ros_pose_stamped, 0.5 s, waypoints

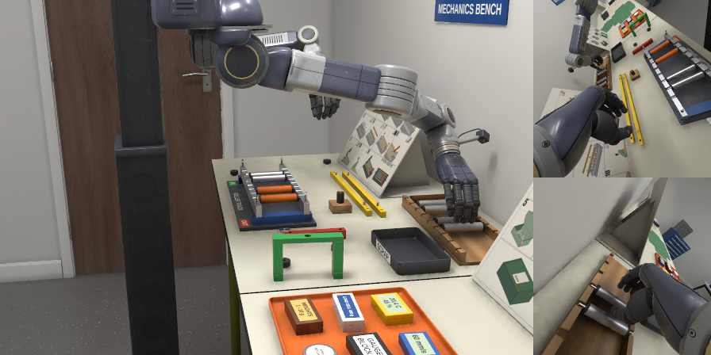R 576 -228 53, -2 -15 -99, -10 -98 15, 37, tips 15 21 124, 21 72 126, 4 73 125, -13 73 121, -28 75 109. L 401 301 203, 0 0 -100, -9 100 0, 26, tips 15 -26 125, 21 -67 126, 4 -67 125, -13 -68 122, -27 -69 109. Base. Camera -125 -1363 511, 21 94 -28, 98 -22 -2
right_pose: {position: {x: 0.5755, y: -0.2284, z: 0.0535}, orientation: {x: 0.996, y: -0.051, z: -0.008, w: 0.077}}
right_gripper: {position: 0.0372}
right_thumb: {thumb_x: 0.0153, thumb_y: 0.0206, thumb_z: 0.1244}
right_index: {index_x: 0.0214, index_y: 0.0724, index_z: 0.1256}
right_middle: {middle_x: 0.0036, middle_y: 0.0731, middle_z: 0.1250}
right_ring: {ring_x: -0.0126, ring_y: 0.0733, ring_z: 0.1214}
right_little: {little_x: -0.0279, little_y: 0.0752, little_z: 0.1088}
left_pose: {position: {x: 0.4009, y: 0.3009, z: 0.2035}, orientation: {x: 0.046, y: -0.999, z: 0.002, w: 0.000}}
left_gripper: {position: 0.0257}
left_thumb: {thumb_x: 0.0149, thumb_y: -0.0263, thumb_z: 0.1246}
left_index: {index_x: 0.0211, index_y: -0.0671, index_z: 0.1258}
left_middle: {middle_x: 0.0044, middle_y: -0.0668, middle_z: 0.1253}
left_ring: {ring_x: -0.0128, ring_y: -0.0675, ring_z: 0.1219}
left_little: {little_x: -0.0270, little_y: -0.0693, little_z: 0.1090}
base: {forward: 0.0000, left: 0.0000, turn_left: 0.000}

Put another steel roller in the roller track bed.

right_pose: {position: {x: 0.5739, y: -0.2297, z: 0.0326}, orientation: {x: 0.996, y: -0.051, z: -0.008, w: 0.077}}
right_gripper: {position: 0.0190}
right_thumb: {thumb_x: 0.0155, thumb_y: 0.0296, thumb_z: 0.1244}
right_index: {index_x: 0.0214, index_y: 0.0601, index_z: 0.1257}
right_middle: {middle_x: 0.0036, middle_y: 0.0649, middle_z: 0.1250}
right_ring: {ring_x: -0.0126, ring_y: 0.0643, ring_z: 0.1214}
right_little: {little_x: -0.0279, little_y: 0.0639, little_z: 0.1089}
left_pose: {position: {x: 0.4009, y: 0.3009, z: 0.2034}, orientation: {x: 0.046, y: -0.999, z: 0.001, w: 0.000}}
left_thumb: {thumb_x: 0.0149, thumb_y: -0.0259, thumb_z: 0.1245}
left_index: {index_x: 0.0212, index_y: -0.0671, index_z: 0.1258}
left_middle: {middle_x: 0.0044, middle_y: -0.0668, middle_z: 0.1252}
left_ring: {ring_x: -0.0127, ring_y: -0.0676, ring_z: 0.1218}
left_little: {little_x: -0.0271, little_y: -0.0694, little_z: 0.1090}
base: {forward: -0.0002, left: 0.0000, turn_left: 0.000}
